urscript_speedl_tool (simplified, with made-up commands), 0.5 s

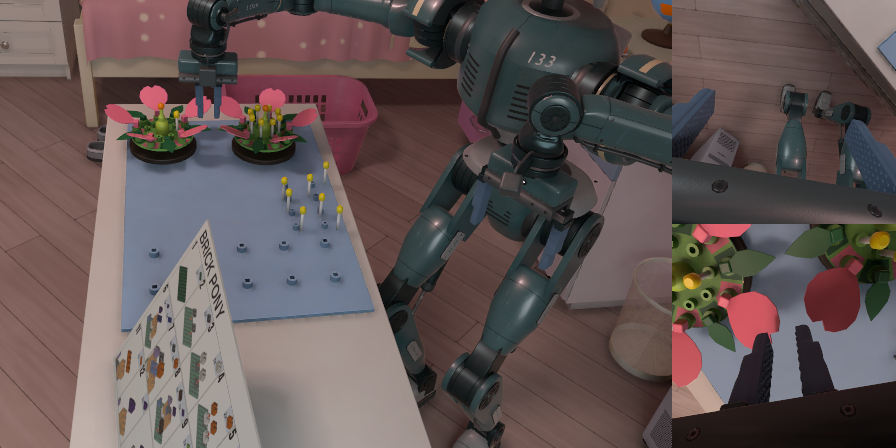R -185 724 1271, 0 100 0, 99 0 11, 21. L 308 601 777, 0 100 0, -67 0 74, 110. Base. Camera 858, 6 61 79, 99 -10 0

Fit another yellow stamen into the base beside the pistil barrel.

right: speedl(in_tool([-0.181, 0.206, 0.028, 0.01, 0.00, -0.40]), a=5)
right: rq_move(206)
left: speedl(in_tool([0.000, 0.000, 0.000, 0.00, 0.00, 0.00]), a=5)
left: rq_move(0)
set_base([0.000, 0.000, 0.000])
